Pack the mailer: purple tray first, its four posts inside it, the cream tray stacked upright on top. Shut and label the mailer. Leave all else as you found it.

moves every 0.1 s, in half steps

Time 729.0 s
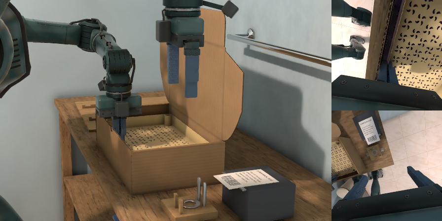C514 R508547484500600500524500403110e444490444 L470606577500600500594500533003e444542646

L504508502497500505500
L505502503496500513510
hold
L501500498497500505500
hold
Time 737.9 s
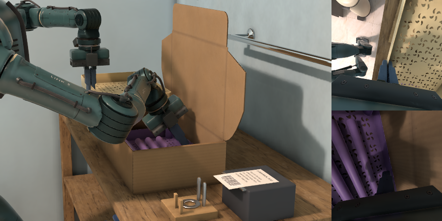C514 R515608590553583518578444527000e474567507 L443585639500600500594500533002e384532685

R477432451496500512500
R479430434495500515500 L501500498
R482434415492500521500 L505500485
R484436401490500524500 L511498468
R490442390489500526500 L522498442
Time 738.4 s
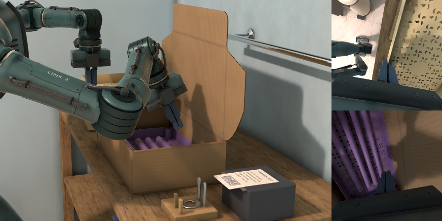C514 R509590569538591514586459530006e477560492 L444585634500600500594500533002e387532685

R496452386489500526500 L529498418
R506468385489500526500 L533500407
R513478379489500526500 L534498403e608496462
R518486377489500526500 L534498403e606494452
R521492376489500526500e484460423 L534498403e599494444
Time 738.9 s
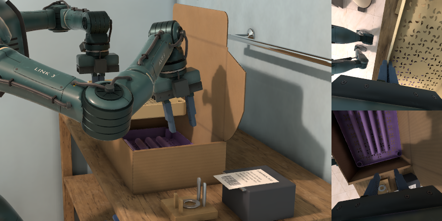C514 R512583538516599506593483532040e475554472 L453585609500600500594500533002e414532676

R521496381489500526500e484460429 L533500407e592498441
R518492391492500525500e484460443 L533500411e585498437
R513494419494500517500e486466460 L535500415e573498434
R511496447496502509500 L535500419
R503500475 L535500426
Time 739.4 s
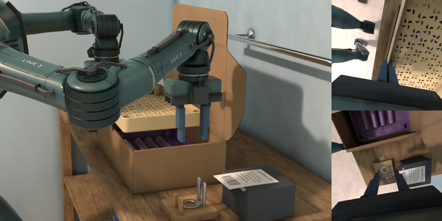C514 R515582516500600500595500532040e471545458 L462585586500600500594500533002e436531658

R502498492499500502500 L532500431
L526500448
L517500466
L508500484
L503500495
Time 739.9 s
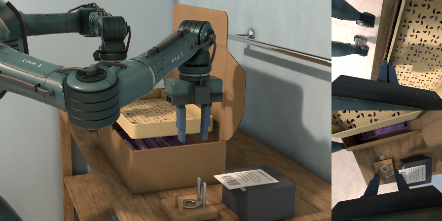C514 R515582516499600500595500532040e471545458 L467585576500600500594500533002e444532647

hold
hold
L507504504
L514510507
L522520511
L523528512500502500500
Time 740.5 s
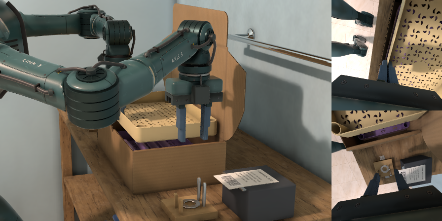C514 R515582516500600500595500532040e471545458 L470589577500600500595500533002e444533647

L521538508
L512546504501500498500
L505552503
L502554501e500522496
L502548501e499518497
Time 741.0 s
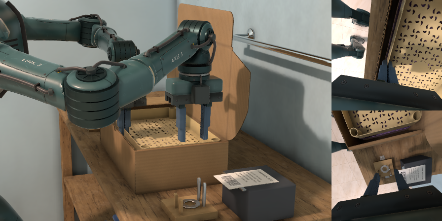C514 R515581516500600500595500532040e471545458 L473602578500600500595500532002e444539647

L503536499e499516497
L502522501e500508500
L502512501500500500500e500506500
R500500500 L502506501499500506500e501504498
L504502502496500513511
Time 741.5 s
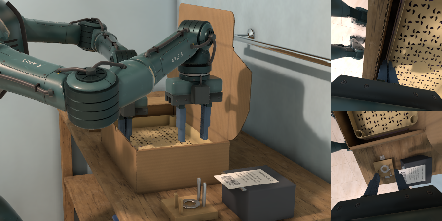C514 R515581516500600500595500532040e471545458 L473606578497600499595503532002e444542646

L504502502
hold
L498500499499500502500
hold
hold
hold
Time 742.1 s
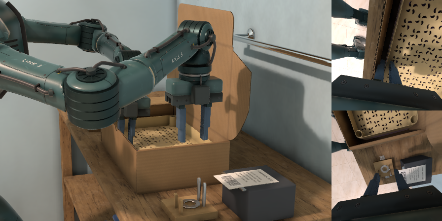C514 R515582516500600500595500532040e471545458 L473607578493600498594507532013e444543646

R500496500 L500496500
R500486500e500484500 L500484500e500486500
R500470500e498468499 L500470500e500468500
R500456500e498454499 L500456500e500456500
R500448500e500450500 L500448500e500452500
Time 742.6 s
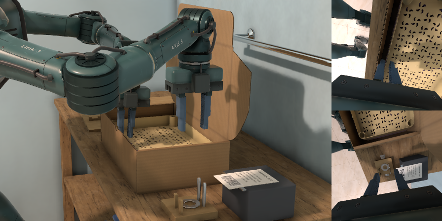C514 R515574516500600500595500532040e471539458 L473599578493600498594507532013e444537646

R500444500e502450501 L500444500e500448500
R500448500e500452500 L500448500e500450500
R500454500e500454500 L500454500e500454500
R500454500e500454500 L500454500e500456500
R500456500e500456500 L500456500e500456500
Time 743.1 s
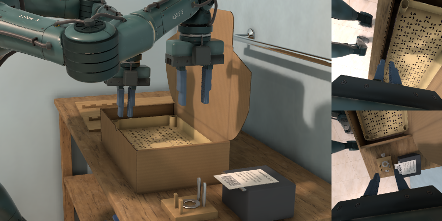C514 R515560516500600500595500532040e471526458 L473585578493600498594507532013e444524646

R500456500e500456500 L500458500e500456500
R500464500e498460499 L500464500e501458498
R500476500e498468499 L500476500e501468498
hold
hold
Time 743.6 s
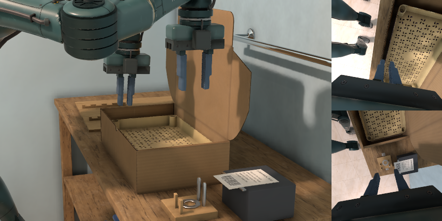C514 R515554516500600500595500532040e471517458 L473579578493600498594507532013e444515646

hold
hold
hold
R516500504 L502494519500500500527
R537500507 L502488541
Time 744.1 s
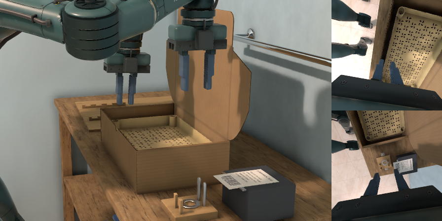C514 R518554516499600500595500532040e472517459 L473578581493600498594507532023e443515647

R567498513 L500480576
R592498517 L500474603501500498500
R605500518499500497500 L502470622502500496500
R602500519 L502470626
R580498515 L500468627501500498500e427476566
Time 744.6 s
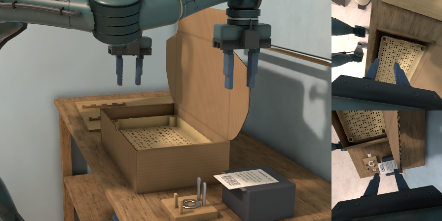C514 R539554520499600500595501532040e480513477 L474572607495600498595505532040e429511665

R552498508 L500468627501500498500e426472559
R525498503 L501468625501500498500
L502468626501500498500
L506468623502500496500
L512470620
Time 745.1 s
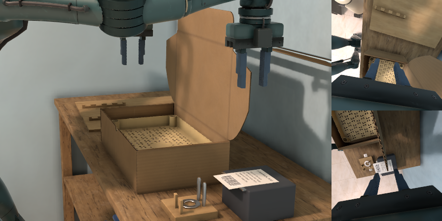C514 R546554521500600500595500532040e482511485 L475563644498600498595503532040e410506678

L533468610503500499500
R501502498 L555468596503500499500e515480492
L579470579504500497500
L589472564
L574480544
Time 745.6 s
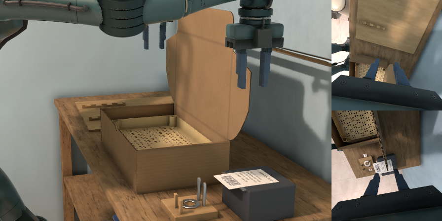C514 R546554521500600500595500532040e481511484 L492555666499600499595502532040e416502675

L552486526502500496500
L526494511
L508498502
hold
hold
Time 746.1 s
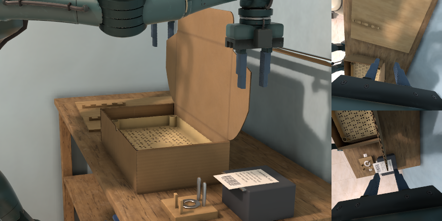C514 R546554521500600500595500532040e481511485 L496554668500600500595500532040e422502672

R498500508 L504500491
R496498518 L508500479
R491498531 L512502461
R486498542 L515502447
R482498549 L518502437
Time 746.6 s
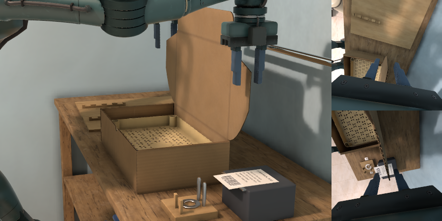C514 R544553528500600500595500532040e482511487 L499554659500600500595500532040e424502670

R484498546 L517502439
R489498535 L511502454e519492485
R493498523500500500496e501492512 L507502472499500502496e511494487
R496498512 L504500487
hold
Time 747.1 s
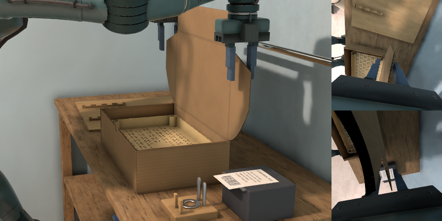C514 R542553535501600500595499532036e482510491 L502554650499600500595500532036e429501666

R500502500500500500496 L500502500500500500496
hold
R500500500500500500496 L500500500500500500496
hold
R500500500500500500496 L500500500500500500496
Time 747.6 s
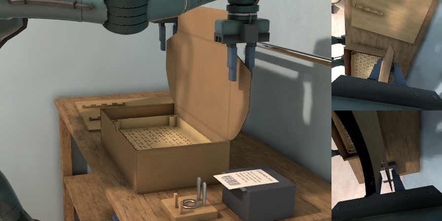C514 R542553535501600500595499532024e482511491 L502555650499600500595501532025e429502666

hold
R500500500500500500496 L500500500500500500496
hold
R500500500500500500496 L500500500500500500496
hold
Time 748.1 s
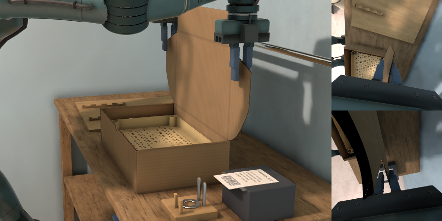C514 R542553535501600500595499532016e482511491 L502555650499600500595501532016e429502666

R500500500500500500496 L500500500500500500496
hold
R500500500500500500497 L500500500500500500497
hold
R500500500500500500497 L500500500500500500497
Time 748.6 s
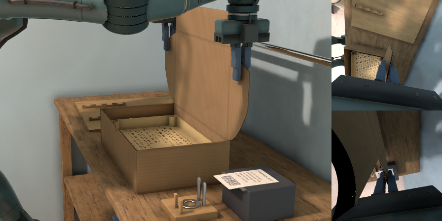C514 R542553535501600500595499532004e482511491 L502555650499600500595501532004e429502666

hold
L500500500500500500497
hold
R500500500500500500497
R500500500500502500500 L500500500500498500506
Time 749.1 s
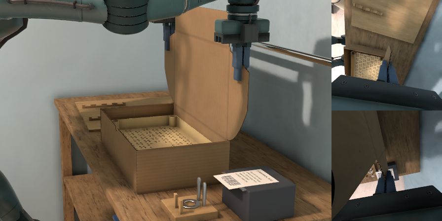C514 R542553535500600500595500532002e482511491 L502555650500600500595500532002e429502666

R495500497500512500500 L495500497500490500500
R487500498500526500506 L489500495500476500500
R479500498500546500500 L481500488500454500500
R470500498500564500500 L475500483500436500500
R466500501502572501500 L473500478500430500500
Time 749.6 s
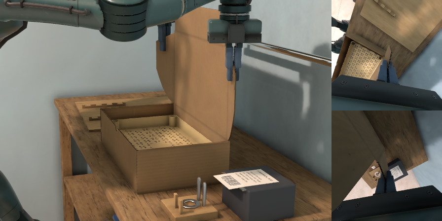C514 R537553534501600500600499495003e482513487 L497555648500600501576499565003e426502668

R466500506502574501500 L476500472497428501500e489492508
R467500513501574503500e497510487 L479500470497426501500e494492508
R468500515501574503500 L485500468499426502500
R470500521502574501500 L488500465499428502500
R472500524500574500500e499504502 L492500462499428502500
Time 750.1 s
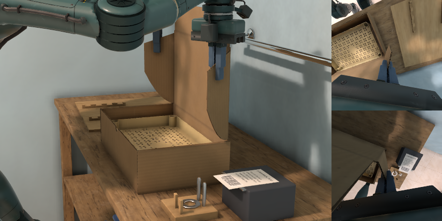C514 R529553537501600500579499439003e480517483 L493555641500600501525499597003e424502670

R476500526502572501500e503492504 L496500462497428501500
R480500528502570501500 L501500462498430499500
R475504523504562496500 L495504464499438493500
R468510515507550486500 L486510466503452486500
R457520501513528473500 L467522472507472472500
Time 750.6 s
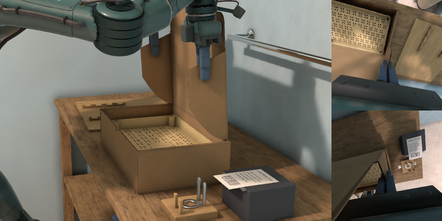C514 R521554543509600502528500404003e480519481 L490556632508600504464500593003e424502670

R446532487517510461500 L452532476511490459500e440506540
R442540482517500457500 L444542479515500456500
R444548481515500456500 L444550481515502456500
R450552484517500457500 L448556483515500456500
R453556486517500457500 L454562484515500456500
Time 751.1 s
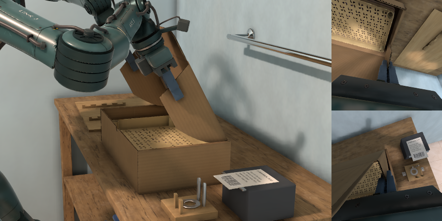C514 R507566538550585516527502404003e468530459 L476566627549585518463502593003e409507679

R460560487517500457500 L460566487514500458500
R465562489517500457500 L465570489514500458500
R471564490517500457500 L470572492515500456500
R477562493517500457500 L475572492515500456500
R482550496513498464500 L481562493511500463500e503562481
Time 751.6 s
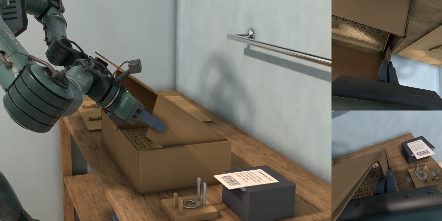C514 R499583536579555526528504404003e452543448 L469583624579554527465504594003e405525677

R488536496509498473522 L487546496508500475522
R494518499505498485500 L492528498504502488500
hold
hold
hold
